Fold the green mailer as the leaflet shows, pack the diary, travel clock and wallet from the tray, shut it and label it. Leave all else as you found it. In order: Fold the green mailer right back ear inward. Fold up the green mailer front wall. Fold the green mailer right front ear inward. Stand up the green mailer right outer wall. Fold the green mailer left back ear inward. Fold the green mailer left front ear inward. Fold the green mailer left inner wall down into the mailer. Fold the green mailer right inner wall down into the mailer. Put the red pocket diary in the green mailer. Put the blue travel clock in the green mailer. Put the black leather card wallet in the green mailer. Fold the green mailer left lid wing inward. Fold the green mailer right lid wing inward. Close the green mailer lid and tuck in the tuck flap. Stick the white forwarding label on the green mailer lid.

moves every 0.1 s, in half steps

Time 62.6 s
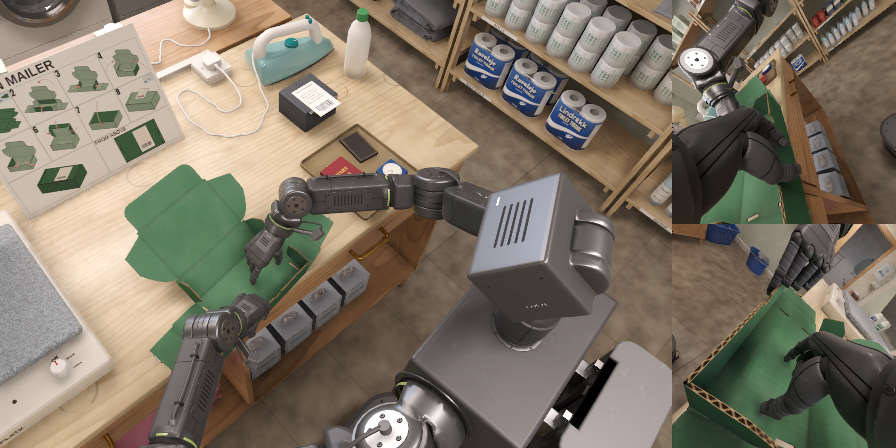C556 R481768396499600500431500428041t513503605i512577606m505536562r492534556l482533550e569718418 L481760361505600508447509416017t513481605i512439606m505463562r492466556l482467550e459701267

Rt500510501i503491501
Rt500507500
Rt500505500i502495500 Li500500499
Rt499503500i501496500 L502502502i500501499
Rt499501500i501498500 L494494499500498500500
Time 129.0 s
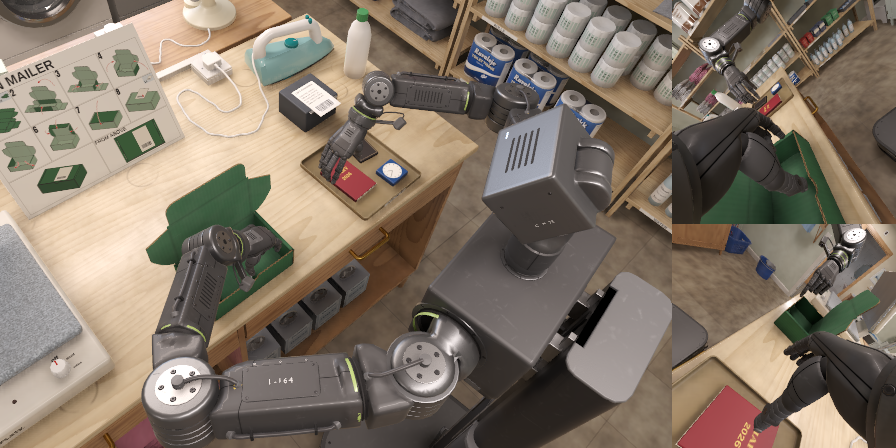C556 R525743452500600500434500425081t513489603i518587605m503589605r490587602l476586587e612698461 L482742388507599508434511426040t512497605i513425605m505463562r492466555l482467550e464681298

R520524549500504500500 L438500466508488499500
R527538568500506500500 L406500448512482500500
R529548572 L387500437514480500500
R523556555500504500500 L382500432514480500500e516512440
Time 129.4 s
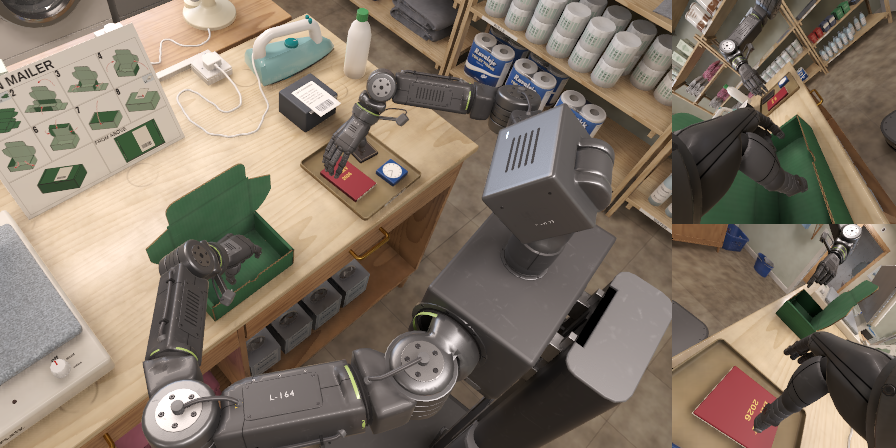C556 R528748461500600500432500427081t513489603i518587605m503590605r489590602l476588586e613700460 L470742382507599514440515422040t512497605i513425605m505463562r492466555l482467550e465683290

R516564534 L380500432514478500500e515506449
R508552517 L379500434514478500500
L381500434514478500500
L381500434514478502500
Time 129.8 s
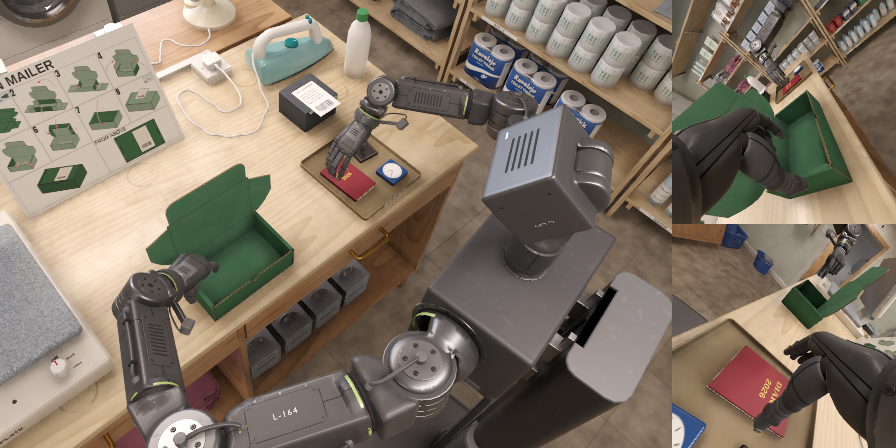C556 R530756466500600499431499427081t513489603i518587605m503590605r489590602l476588586e613703459 L451742372505597522449522417040t512497605i513425605m505463562r492466555l482467550e468684282

R502504498 L381498434514478502500
L381500434514478502500
R502500498 L383500436514478500500
L410500448512484500500
